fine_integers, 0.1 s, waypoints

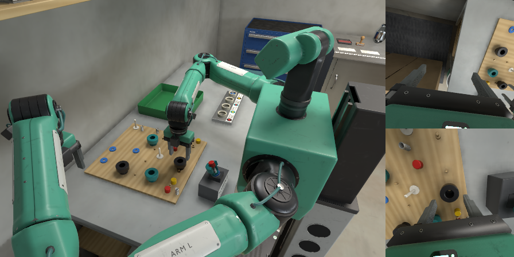R 411 -43 91, -1 -1 -100, -100 6 1, 64. L 571 341 278, 1 0 -100, 0 -100 0, 110. Camera 118 619 767, 27 -75 -60, -94 -35 2
41083,-4278,9109,21494,-22754,37,6381,57060,34099,27775,31414,-7,156,11000

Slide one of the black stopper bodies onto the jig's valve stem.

41028,-4457,8136,21514,-22792,-6,6381,57074,34044,27783,31425,8,-19,11000
